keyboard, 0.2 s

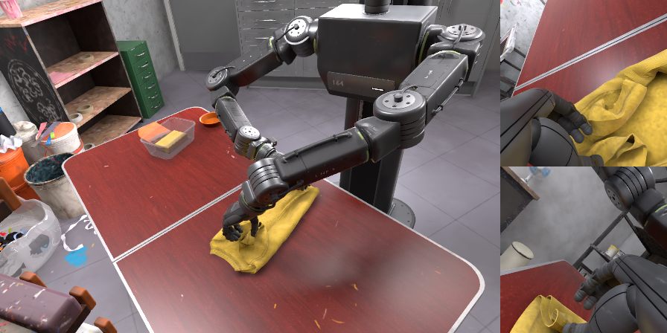R 84 582 666, 44 81 -38, 61 -58 -53, 24, tips 12 20 105, 18 57 105, 3 56 105, -10 57 102, -23 58 92. L -70 583 512, 12 99 -4, 92 -13 -37, 23, tips 13 -22 104, 18 -57 105, 3 -57 105, -11 -57 102, -23 -59 92. Base. Camera 619, -6 60 80, 99 10 0

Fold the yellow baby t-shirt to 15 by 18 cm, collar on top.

R> a4 r14 w2 i3 e3 j2 x2 thumb 0 2 0 L> d1 r13 s1 i1 q1 j1
